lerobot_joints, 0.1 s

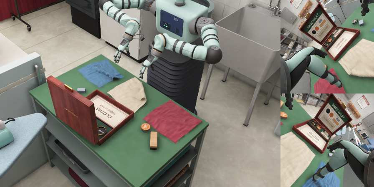R joints 94 47 -76 116 90 -102 123, 482 -47 1025, -1 1 -100, 100 0 -1, 81, tips 13 -10 103, 18 89 104, 3 90 105. L joints 82 65 -67 124 87 -98 110, 481 152 1025, -1 0 -100, -100 0 1, 81, tips 13 10 103, 18 -89 104, 3 -90 105. Torso joints 259. Base. Camera 1519 1047 2100, -55 -50 -67, -70 72 4
{"right_j1.pos": 94.0, "right_j2.pos": 46.8, "right_j3.pos": -76.0, "right_j4.pos": 115.6, "right_j5.pos": 89.7, "right_j6.pos": -102.3, "right_j7.pos": 123.2, "right_grip.pos": 100, "right_thumb_x.pos": 12.7, "right_thumb_y.pos": -10.4, "right_thumb_z.pos": 103.3, "right_index_x.pos": 17.8, "right_index_y.pos": 89.0, "right_index_z.pos": 104.3, "right_middle_x.pos": 3.4, "right_middle_y.pos": 89.6, "right_middle_z.pos": 105.3, "left_j1.pos": 82.1, "left_j2.pos": 64.6, "left_j3.pos": -66.8, "left_j4.pos": 124.1, "left_j5.pos": 87.5, "left_j6.pos": -98.4, "left_j7.pos": 110.2, "left_grip.pos": 100, "left_thumb_x.pos": 12.7, "left_thumb_y.pos": 10.4, "left_thumb_z.pos": 103.3, "left_index_x.pos": 17.8, "left_index_y.pos": -89.1, "left_index_z.pos": 104.2, "left_middle_x.pos": 3.4, "left_middle_y.pos": -89.6, "left_middle_z.pos": 105.2, "t1.pos": 258.9, "forward.pos": 0.0, "left.pos": 0.0, "turn_left.pos": 0.0}

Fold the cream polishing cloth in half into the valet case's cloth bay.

{"right_j1.pos": 96.5, "right_j2.pos": 47.8, "right_j3.pos": -76.6, "right_j4.pos": 117.3, "right_j5.pos": 90.9, "right_j6.pos": -102.7, "right_j7.pos": 124.7, "right_grip.pos": 100, "right_thumb_x.pos": 12.6, "right_thumb_y.pos": -10.3, "right_thumb_z.pos": 103.3, "right_index_x.pos": 17.8, "right_index_y.pos": 89.0, "right_index_z.pos": 104.3, "right_middle_x.pos": 3.4, "right_middle_y.pos": 89.6, "right_middle_z.pos": 105.3, "left_j1.pos": 84.0, "left_j2.pos": 65.7, "left_j3.pos": -66.7, "left_j4.pos": 125.7, "left_j5.pos": 88.5, "left_j6.pos": -99.2, "left_j7.pos": 111.5, "left_grip.pos": 100, "left_thumb_x.pos": 12.7, "left_thumb_y.pos": 10.3, "left_thumb_z.pos": 103.3, "left_index_x.pos": 17.8, "left_index_y.pos": -89.1, "left_index_z.pos": 104.2, "left_middle_x.pos": 3.4, "left_middle_y.pos": -89.6, "left_middle_z.pos": 105.2, "t1.pos": 237.7, "forward.pos": 0.1, "left.pos": 0.1, "turn_left.pos": 0.0}
